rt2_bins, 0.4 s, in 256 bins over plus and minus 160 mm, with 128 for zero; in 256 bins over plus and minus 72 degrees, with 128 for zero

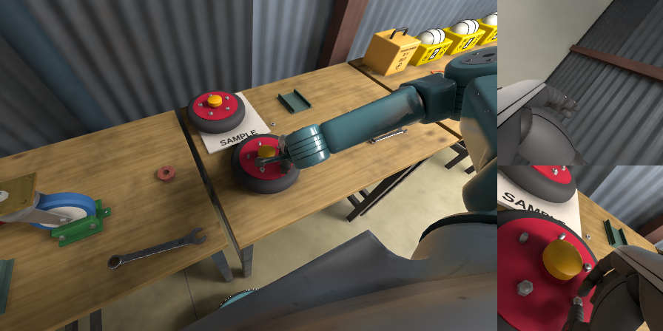R 413 -271 54, 0 0 -100, 88 -48 0, 5, tips 17 33 106, 18 62 108, 7 43 73. L 434 438 631, 100 -9 2, -8 -96 -26, 96, tips 15 12 123, 21 -106 124, 4 -106 125. Base. Head -25 54. Camera 134 -31 535, 53 -25 -81, -42 -91 0

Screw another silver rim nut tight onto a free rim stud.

0 128 128 128 128 128 113 255 129 132 126 128 123 126 128 128 128 128 128 128 128 128 128 0 128 128 128 128 128 128 128 128 128 128 128 128 128 128
